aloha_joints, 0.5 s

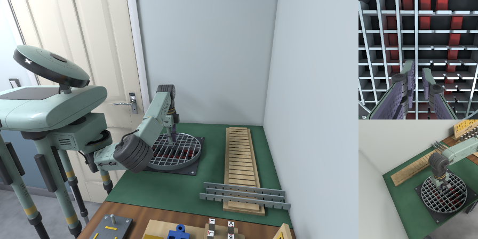R joints 38 114 -60 121 -54 101 -87, 511 176 943, 0 0 -100, 0 -100 0, 12. Torso joints 519. Base. Camera 786 -651 1444, -24 88 -41, 97 23 -7
[0.658, 1.982, -1.041, 2.103, -0.941, 1.770, -1.518, 0.10, 0.519, 0.000, 0.000, 0.000]

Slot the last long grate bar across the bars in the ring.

[0.828, 1.921, -1.056, 1.948, -1.034, 1.881, -1.842, 0.12, 0.518, 0.000, 0.000, 0.000]
